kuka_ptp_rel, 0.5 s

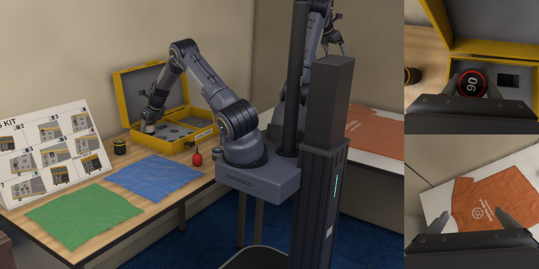R joints 67 -4 -1 87 -36 55 54, 126 -699 375, -20 -54 -82, -94 34 0, 110. L joints -21 65 -12 71 -32 30 40, 663 53 66, 42 1 -91, 2 -100 0, 57. Torso joints 504. Base. Camera -681 1276 778, 59 -71 -38, -77 -64 0

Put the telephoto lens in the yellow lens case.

R: PTP_REL {A1 0.02, A2 0.00, A3 -0.03, A4 0.04, A5 0.02, A6 -0.06, A7 -0.02}
L: PTP_REL {A1 -0.08, A2 0.13, A3 -0.06, A4 -0.04, A5 0.01, A6 -0.06, A7 0.10}
L: GRIP(52.0)
